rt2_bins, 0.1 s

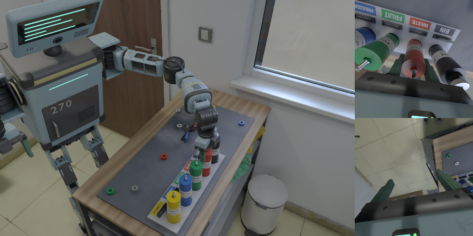R 375 -333 358, 9 1 -100, -17 99 0, 110. L 630 294 128, 7 1 -100, -26 96 -1, 48. Base. Camera 1141 -373 1025, -55 54 -64, 70 72 0

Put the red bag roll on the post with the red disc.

0 128 128 128 128 128 128 0 128 128 127 128 128 128 113 128 128 128
